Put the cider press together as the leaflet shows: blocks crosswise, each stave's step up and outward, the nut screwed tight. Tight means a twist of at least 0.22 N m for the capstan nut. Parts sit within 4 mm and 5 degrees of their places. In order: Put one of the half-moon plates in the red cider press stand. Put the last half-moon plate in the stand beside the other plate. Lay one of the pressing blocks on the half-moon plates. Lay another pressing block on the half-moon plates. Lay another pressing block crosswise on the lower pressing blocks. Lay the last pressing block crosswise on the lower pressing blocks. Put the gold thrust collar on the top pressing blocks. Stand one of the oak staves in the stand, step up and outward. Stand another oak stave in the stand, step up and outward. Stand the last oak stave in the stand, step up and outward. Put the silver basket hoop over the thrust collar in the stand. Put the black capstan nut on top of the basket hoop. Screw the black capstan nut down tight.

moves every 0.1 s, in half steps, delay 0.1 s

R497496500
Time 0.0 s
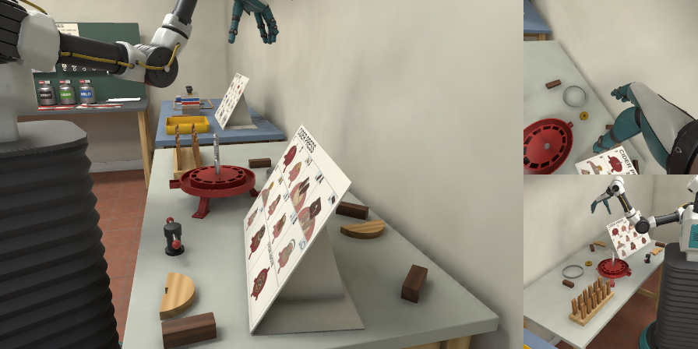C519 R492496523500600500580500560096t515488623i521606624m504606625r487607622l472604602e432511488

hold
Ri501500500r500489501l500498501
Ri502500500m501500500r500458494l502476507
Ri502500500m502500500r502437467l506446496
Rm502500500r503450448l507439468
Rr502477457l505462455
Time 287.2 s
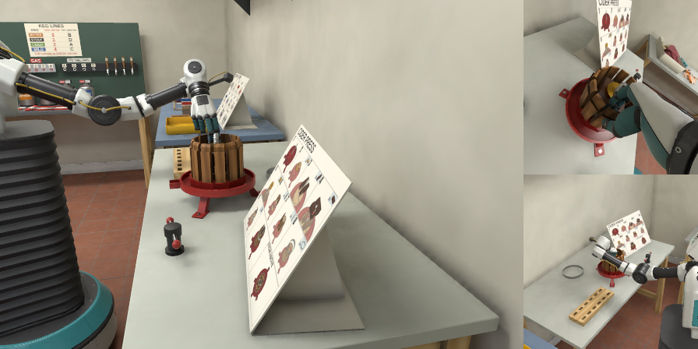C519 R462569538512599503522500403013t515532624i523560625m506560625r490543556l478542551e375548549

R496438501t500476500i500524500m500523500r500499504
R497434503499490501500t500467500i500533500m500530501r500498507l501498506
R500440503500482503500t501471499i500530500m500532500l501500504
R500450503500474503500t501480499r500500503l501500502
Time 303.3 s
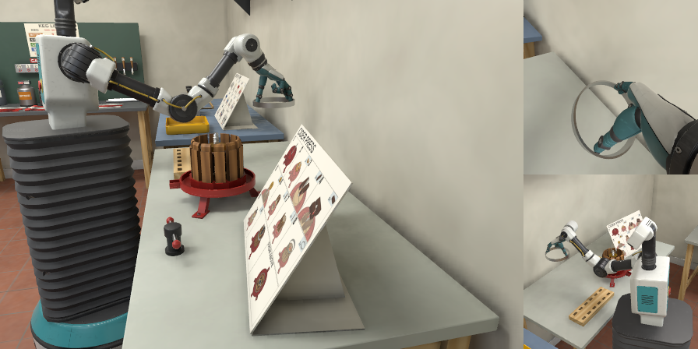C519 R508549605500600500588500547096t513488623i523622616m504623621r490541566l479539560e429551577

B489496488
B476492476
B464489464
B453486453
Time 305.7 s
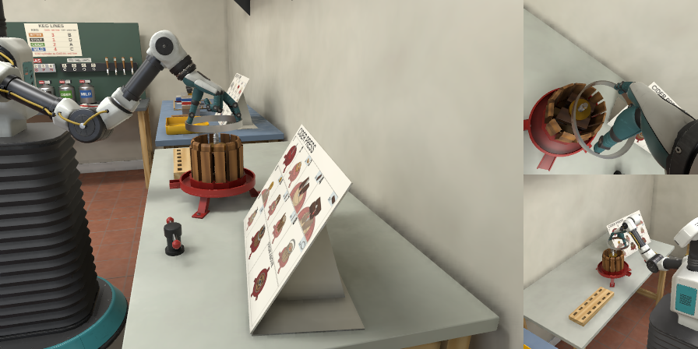C519 R464549509500600500599500514096t513488623i523622616m504623621r490541566l479539560e380552510

R497528549500490500500
R499534557500488500500
R497534549500490500500
R498524532499494499500
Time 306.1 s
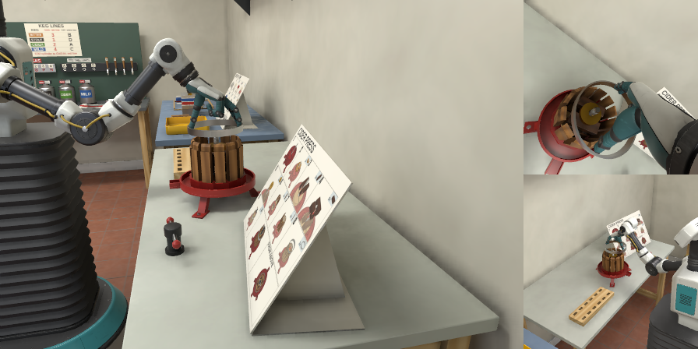C519 R464556518500600500598500521096t513488623i523622616m504623621r490541566l479539560e378556516

R497512514
hold
hold
hold
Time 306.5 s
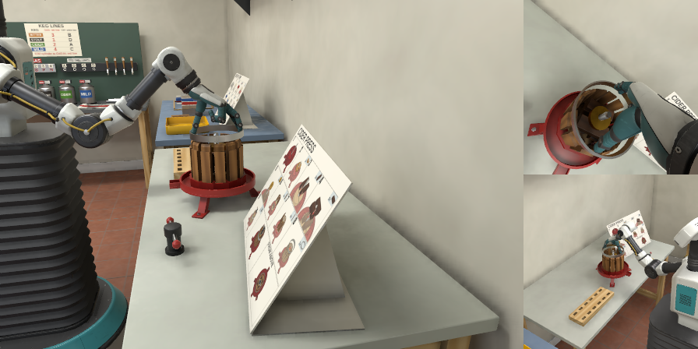C519 R464559521500600500597500522096t513488623i523622616m504623621r490541566l479539560e377557517

hold
R496496501
R496500501500500503500
R497504503
R497506503
R497506503
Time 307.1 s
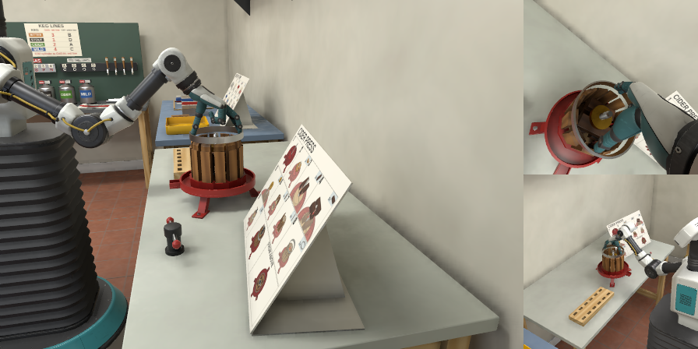C519 R464560521499600500597501522096t513488623i523622616m504623621r490541566l479539560e377557517

R497506503
R499504501
hold
hold
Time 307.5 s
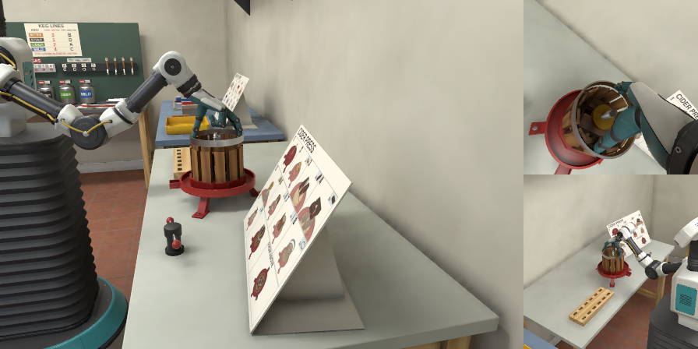C519 R464562521499600500597501522096t513488623i523622616m504623621r490541566l479539560e376558517

R496494501
hold
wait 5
R497492500t502513502i501466510m502471504
R497488500
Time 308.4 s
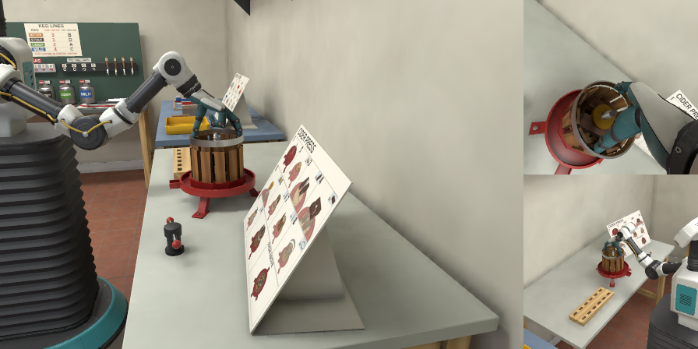C519 R464562521499600500597501522096t513488623i523622616m504623621r490541566l479539560e376558517

R496484501i500470507
R496484501t500510501i500485501m501488500
R497468500i500495500m500488500
R497454497i500495500m500488500
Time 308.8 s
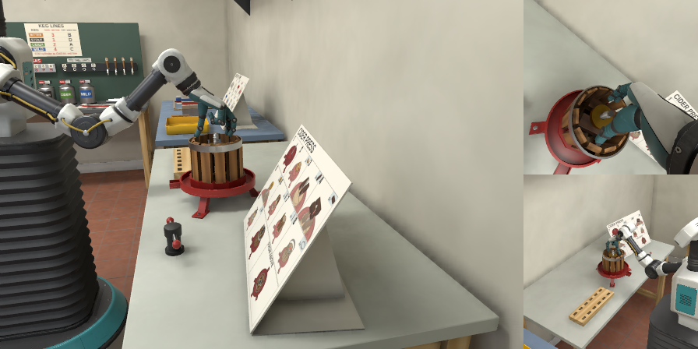C519 R464559521499600500597501522071t515503627i524585625m506592625r490541566l479539560e377556517

R492456477500498500500t500502498i500497500m500495500
R488474453t500508499m500496500
R482496423500496500500t501514500i500492500m500492499r500500498l500500499
R478514405500496500500t500503500i500499500m500498500r500499500l500501500
